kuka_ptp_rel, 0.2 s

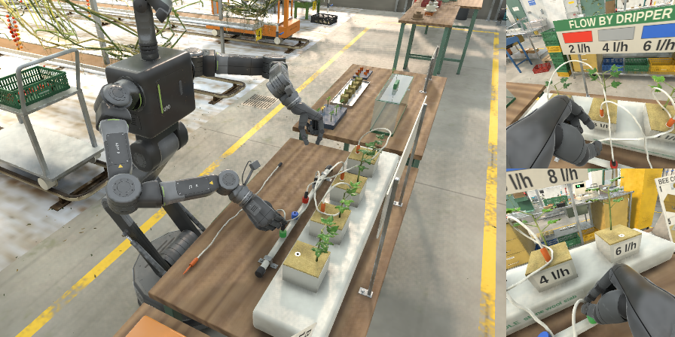R joints 51 42 -71 97 11 -52 126, 595 -157 93, 45 55 -70, 77 -63 0, 0, tips 15 38 126, 16 53 126, 6 44 65, -10 42 58, -22 41 52. L joints 85 33 -80 98 45 -78 107, 590 87 263, 24 -40 -88, -85 -52 0, 11, tips 15 -28 125, 15 -65 126, 6 -44 74, -10 -41 66, -21 -39 60. Torso joints 335. Base. Camera 953 -1012 917, -40 73 -56, 88 47 -1

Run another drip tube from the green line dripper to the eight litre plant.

R: PTP_REL {A1 0.01, A2 -0.16, A3 -0.02, A4 -0.15, A5 -0.06, A6 0.00, A7 0.01}
R: SET_middle({middle_x 0.0, middle_y 0.1, middle_z 1.2})
R: SET_ring({ring_x 0.0, ring_y -0.2, ring_z 1.3})
L: GRIP(11.4)
